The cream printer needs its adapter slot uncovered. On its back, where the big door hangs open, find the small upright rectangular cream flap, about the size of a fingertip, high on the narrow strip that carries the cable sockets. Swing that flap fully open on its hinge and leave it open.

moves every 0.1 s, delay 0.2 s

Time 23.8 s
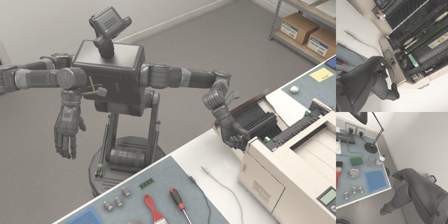C548 R424719416500600500484500401096t515488623i521606624m504606625r487607622l472604602e354692465 L578751436560495420497400504029t516481607i515419609m506456574r490460566l479461559e561761540

L493489505
L491489509
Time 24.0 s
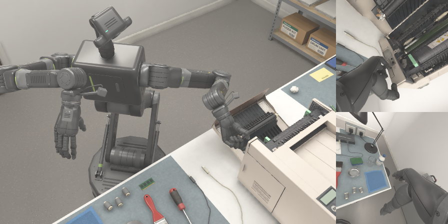C548 R424719415500600500484500401096t515488623i521606624m504606625r487607622l472604602e354692465 L578751437559494420497400504029t516481607i515418610m506456574r490460566l479461559e561762540

L488490513
L489491513
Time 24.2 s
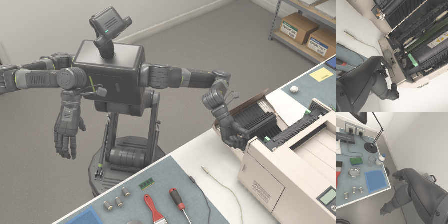C548 R424719415500600500484500401096t515488623i521606624m504606625r487607622l472604602e354692465 L578751437559494420496400505029t516481607i516418610m506456574r490460566l479461559e561762541

R499500500 L496497506
L501508501i497489507
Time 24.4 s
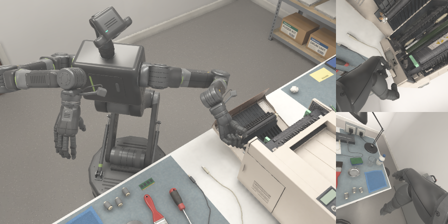C548 R423719416500600500484500401096t515488623i521606624m504606625r487607622l472604602e353692465 L575750440559493419496400506023t516481607i518430603m506456574r490460566l479461559e560763543

L504506496i496482509
R500499500 L505501494i497482508
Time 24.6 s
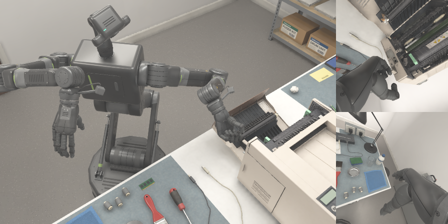C548 R422719416500600500484500401096t515488623i521606624m504606625r487607622l472604602e354692465 L573748442559492419495400507016t516481607i520445598m506457574r490460566l479461559e559763543

L503494493i498490503
L503489493i499493504
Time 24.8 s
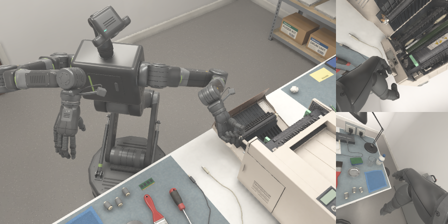C548 R424720416500600500484500401096t515488623i521606624m504606625r487607622l472604602e354692465 L575750441559493419496400506021t516481607i518435604m506456574r490460566l479461559e559763543

L503488493
L503490493i499499504
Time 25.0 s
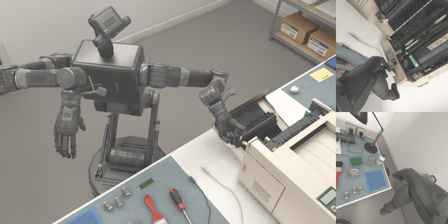C548 R423719416500600500484500401096t515488623i521606624m504606625r487607622l472604602e354692465 L575749441559494420496400505025t516481607i517426605m506456574r490460566l479461559e560763543

R500500497 L501493494i499502505
L498495498i500505505
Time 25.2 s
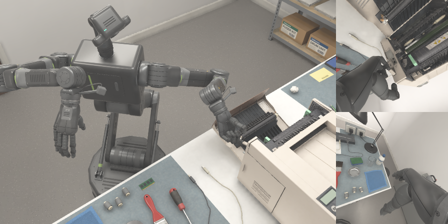C548 R423719417500600500484500401096t515488623i521606624m504606625r487607622l472604602e354692465 L575748441559495420497400505028t516481607i516421605m506456574r490460566l479461559e560762542

L494496504i500508504
L490497510i501512501
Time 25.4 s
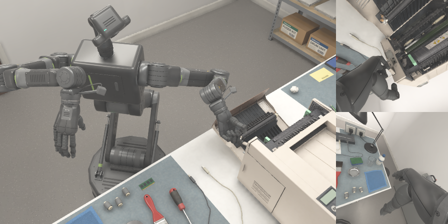C548 R423719416500600500484500401096t515488623i521606624m504606625r487607622l472604602e354692465 L575748441559495420497400504030t516481607i516417606m506456574r490460566l479461559e561762541

L489497511i501512500
L492499507i501505498
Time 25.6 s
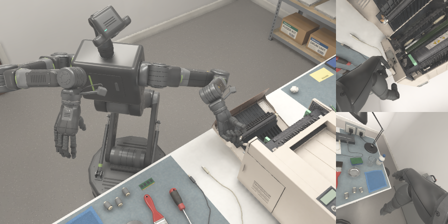C548 R424719416500600500484500401096t515488623i521606624m504606625r487607622l472604602e355692465 L574748441559495419497400505030t516482607i515417610m506456574r490460566l479461559e560762542

R498499500 L497500503i500500498
L499500501i500497498
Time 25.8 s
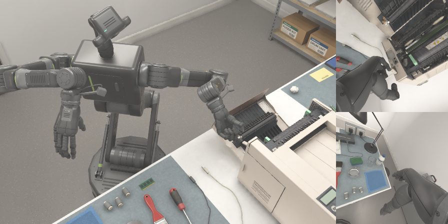C548 R423719416500600500484500401096t515488623i521606624m504606625r487607622l472604602e354692465 L572747443559493419496400506026t516482607i516426610m506456574r490460566l479461559e559763544

hold
R499500500 L499499500
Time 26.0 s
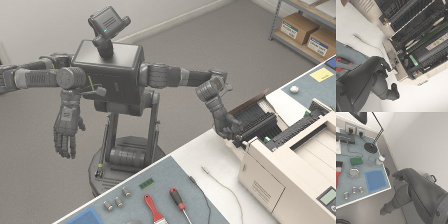C548 R423719416500600500484500401096t515488623i521606624m504606625r487607622l472604602e354692465 L572747444559493419496400506025t516481607i516428609m506456574r490460566l479461559e559764544

L501504497
L503509495
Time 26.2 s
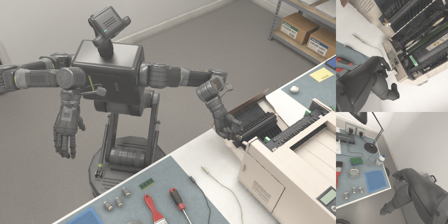C548 R423719416500600500484500401096t515488623i521606624m504606625r487607622l472604602e354692465 L572747444559493419496400506026t516481607i516425608m506456574r490460566l479461559e558764544

R499499500 L506511492
L507510490
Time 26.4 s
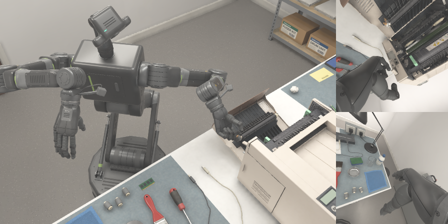C548 R423719416500600500484500401096t515488623i521606624m504606625r487607622l472604602e354692465 L572748444559493419496400506026t516481607i516425608m506456574r490460566l479461559e558764545

L507505489
L505500490
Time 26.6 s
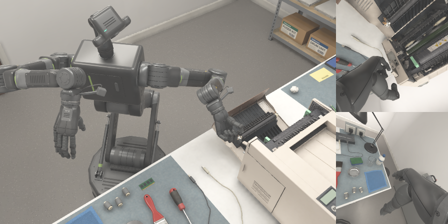C548 R423719416500600500484500401096t515488623i521606624m504606625r487607622l472604602e354692465 L573750443559493419496400506026t516481607i516425608m506456574r490460566l479461559e558764545

L504494493
L501491497
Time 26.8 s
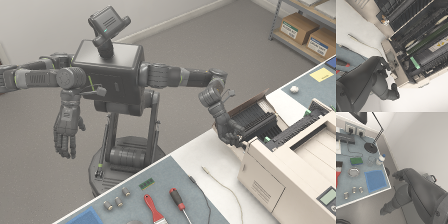C548 R423719416500600500484500401096t515488623i521606624m504606625r487607622l472604602e354692465 L575752441559493419496400506026t516481607i516425608m506456574r490460566l479461559e558764544

L500489499
L499489500
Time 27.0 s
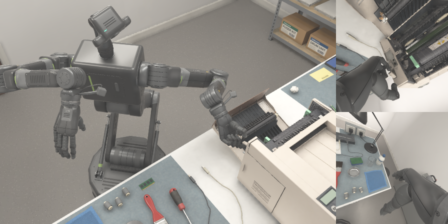C548 R423719416500600500484500401096t515488623i521606624m504606625r487607622l472604602e354692465 L576751439559493419496400506026t516481607i516425608m506456574r490460566l479461559e559763543

L498491501
L498493501
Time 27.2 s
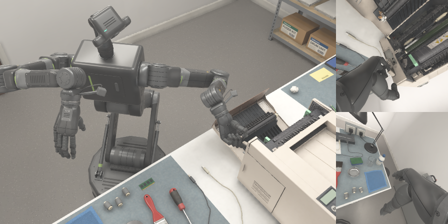C548 R423719416500600500484500401096t515488623i521606624m504606625r487607622l472604602e354692465 L576749439559493419496400506026t516481607i516425608m506456574r490460566l479461559e560763542

L498495501
hold
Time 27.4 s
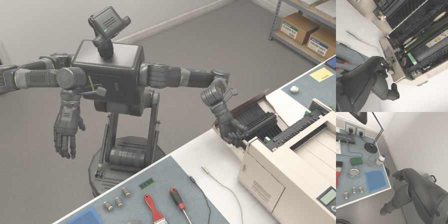C548 R423719416500600500484500401096t515488623i521606624m504606625r487607622l472604602e354692465 L576748439559493419496400506026t516481607i516425608m506456574r490460566l479461559e561762541

L497499503
L494501507
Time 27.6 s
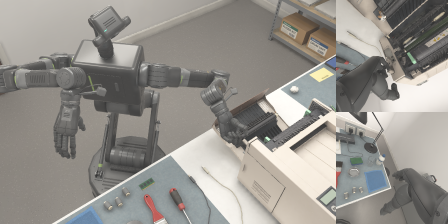C548 R423719416500600500484500401096t515488623i521606624m504606625r487607622l472604602e354692465 L576747439559493419496400506026t516481607i516424608m506456574r490460566l479461559e561762541

L490502512
L489502514
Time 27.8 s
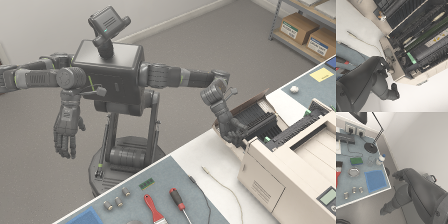C548 R423719416500600500484500401096t515488623i521606624m504606625r487607622l472604602e354692465 L576747439559493419496400506026t516481607i516424608m506456574r490460566l479461559e561762541

L492501511
hold
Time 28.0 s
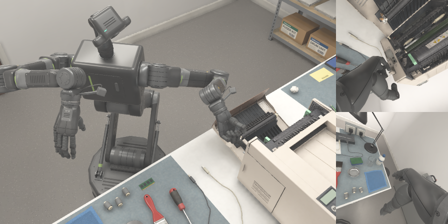C548 R423719416500600500484500401096t515488623i521606624m504606625r487607622l472604602e354692465 L574748441559493419496400506026t516481607i516425608m506456574r490460566l479461559e560763543

hold
L499499499
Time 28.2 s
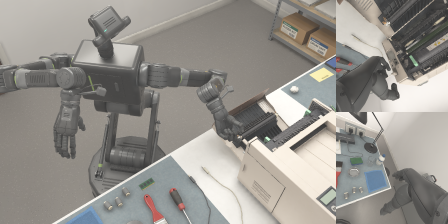C548 R423719416500600500484500401096t515488623i521606624m504606625r487607622l472604602e354692465 L573748444559493419496400506026t516481607i516425608m506456574r490460566l479461559e558764545

hold
hold
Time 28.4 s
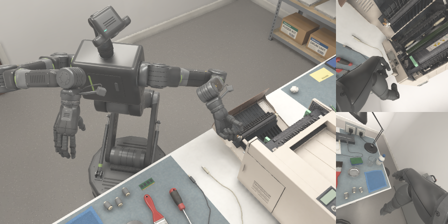C548 R423719416500600500484500401096t515488623i521606624m504606625r487607622l472604602e354692465 L573748444559493419496400506026t516481607i516425608m506456574r490460566l479461559e558764545

L491493496500505500500t500503500i500497500
L482487491500511500500t499508507i499492507
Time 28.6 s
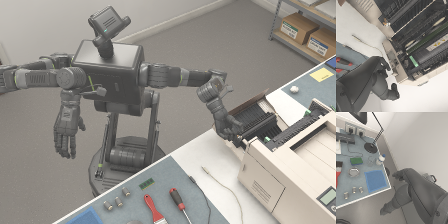C548 R423719416500600500484500401096t515488623i521606624m504606625r487607622l472604602e354692465 L573748444559493419496400506026t516481607i516425608m506456574r490460566l479461559e558764545

L473480486500517500500t499512513i499487516
L468478485500520500500t499515516i499487516
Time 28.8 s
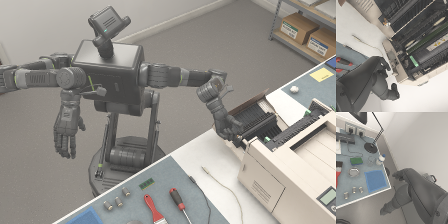C548 R423719416500600500484500401096t515488623i521606624m504606625r487607622l472604602e354692465 L572748444557493418496400506027t516482607i516424608m506456574r490460566l479461559e558764544

L465476486500521500500t500518511i500484510
L465477489500521500500t500518504i500488502
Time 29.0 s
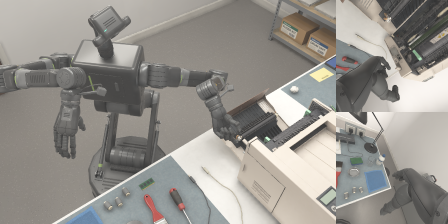C548 R423719416500600500484500401096t515488623i521606624m504606625r487607622l472604602e354692465 L567744441549493413497400506037t516488613i515416616m506456574r490460566l479461559e560763543

L467478491500519499500t501512500i500489499
L471482494500516500500t500506499i501494498
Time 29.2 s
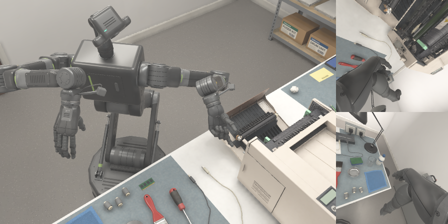C548 R423719416500600500484500401096t515488623i521606624m504606625r487607622l472604602e354692465 L560740438536493407498400506053t515499623i515406625m506456574r490460566l479461559e561762540

L481488497500510500500t499503499i500494498
hold
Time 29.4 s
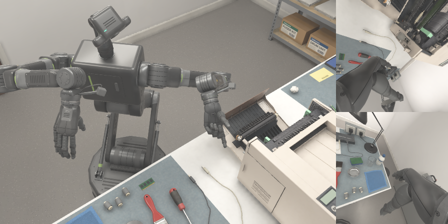C548 R423719416500600500484500401096t515488623i521606624m504606625r487607622l472604602e354692465 L553736436523493403499400506066t516509624i515400625m506456574r490460566l479461559e563760537

hold
Lt500501500
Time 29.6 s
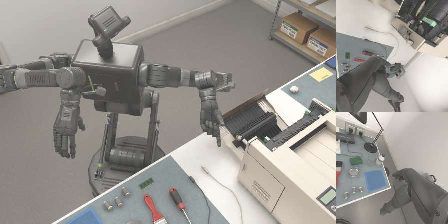C548 R423719416500600500484500401096t515488623i521606624m504606625r487607622l472604602e354692465 L548733435515494401499400506069t515511623i515397625m506456574r490460566l479461559e564759535

hold
hold
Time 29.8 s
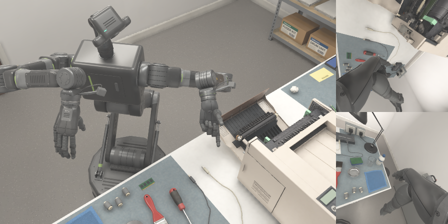C548 R423719416500600500484500401096t515488623i521606624m504606625r487607622l472604602e354692465 L548733435514494401499400506071t515512623i515396624m506456574r490460566l479461559e564759534

hold
hold
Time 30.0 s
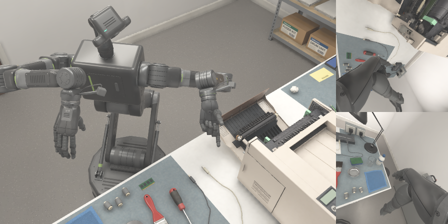C548 R423719416500600500484500401096t515488623i521606624m504606625r487607622l472604602e354692465 L548733435514493401499400506072t515513623i515396624m506456574r490460566l479461559e564759534

hold
hold
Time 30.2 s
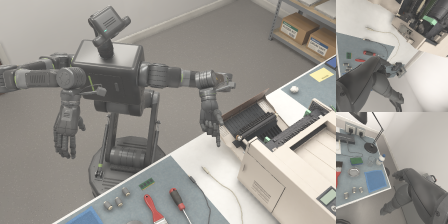C548 R423719416500600500484500401096t515488623i521606624m504606625r487607622l472604602e354692465 L548733435514493401499400507072t515512623i515396624m506456574r490460566l479461559e564759534

hold
hold
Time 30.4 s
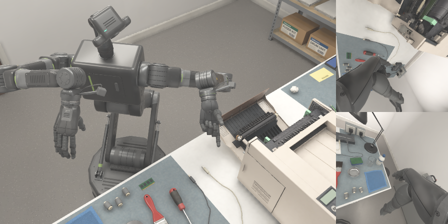C548 R423719416500600500484500401096t515488623i521606624m504606625r487607622l472604602e354692465 L548733435514493401499400507072t515512623i515396624m506456574r490460566l479461559e564759534

hold
hold
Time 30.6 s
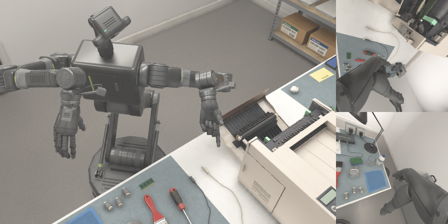C548 R423719416500600500484500401096t515488623i521606624m504606625r487607622l472604602e354692465 L548733435514493401499400507072t515512623i515396624m506456574r490460566l479461559e564759535

done
